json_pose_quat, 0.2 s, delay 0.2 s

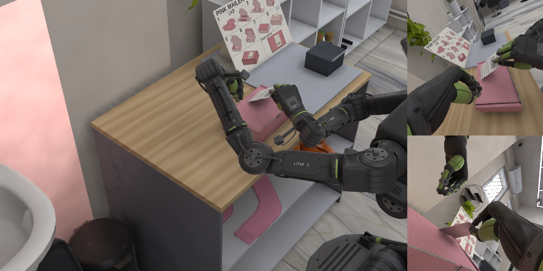R 515 40 142, 83 -43 -37, 42 3 91, 0, tips 15 39 124, 17 50 125, 6 44 66, -10 42 59, -21 40 54. L 574 151 155, -14 -20 -97, -40 91 -13, 0, tips 15 -42 124, 24 -50 125, 6 -50 125, -10 -41 61, -21 -41 55. Base. Camera -291 1198 1175, 53 -54 -66, -72 -69 -1
{"right": {"position": [0.515, 0.040, 0.142], "rotation": [0.510, 0.654, 0.504, 0.240], "gripper": 0.000, "thumb": [0.015, 0.039, 0.124], "index": [0.017, 0.050, 0.125], "middle": [0.006, 0.044, 0.066], "ring": [-0.010, 0.042, 0.059], "little": [-0.021, 0.040, 0.054]}, "left": {"position": [0.574, 0.151, 0.155], "rotation": [0.087, 0.200, -0.972, 0.085], "gripper": 0.000, "thumb": [0.015, -0.042, 0.124], "index": [0.024, -0.050, 0.125], "middle": [0.006, -0.050, 0.125], "ring": [-0.010, -0.041, 0.061], "little": [-0.021, -0.041, 0.055]}, "base": [0.000, 0.000, 0.000]}

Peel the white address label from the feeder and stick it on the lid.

{"right": {"position": [0.515, 0.044, 0.120], "rotation": [0.508, 0.654, 0.506, 0.241], "thumb": [0.018, 0.044, 0.123], "index": [0.017, 0.046, 0.124], "ring": [-0.010, 0.041, 0.059]}, "left": {"thumb": [0.015, -0.046, 0.123], "index": [0.023, -0.047, 0.124], "middle": [0.005, -0.049, 0.124]}}
